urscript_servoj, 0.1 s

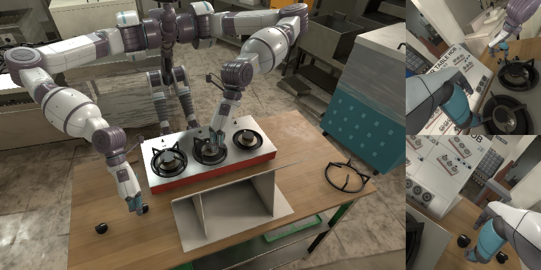R joints 134 57 -119 98 -118 43 -125, 842 -330 54, 6 0 -100, 100 5 6, 35, tips 21 20 153, 21 96 155, 9 54 92. L joints 137 36 -105 101 87 -51 30, 777 7 187, -3 0 -100, -78 62 3, 36, tips 22 -19 153, 21 -97 154, 9 -54 93. Torso joints 402. Base. Camera 1336 -237 817, -68 22 -70, 33 94 -2
servoj([2.3463, 0.9881, -2.0777, 1.7162, -2.0668, 0.7504, -2.1775]) # right
rq_move(181) # right
set_thumb([0.021, 0.020, 0.153]) # right
set_index([0.021, 0.096, 0.155]) # right
set_middle([0.009, 0.054, 0.092]) # right
servoj([2.3912, 0.6337, -1.8252, 1.7568, 1.5138, -0.8913, 0.5272]) # left
rq_move(177) # left
set_thumb([0.022, -0.019, 0.153]) # left
set_index([0.021, -0.097, 0.154]) # left
set_middle([0.009, -0.054, 0.093]) # left
set_torso([0.402])
set_base([0.000, 0.000, 0.0000])

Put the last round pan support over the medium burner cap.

servoj([2.3475, 0.9885, -2.0776, 1.7166, -2.0670, 0.7504, -2.1772]) # right
servoj([2.4144, 0.6839, -1.8404, 1.7354, 1.4810, -0.9259, 0.5955]) # left
set_thumb([0.021, -0.018, 0.153]) # left
set_index([0.021, -0.098, 0.154]) # left
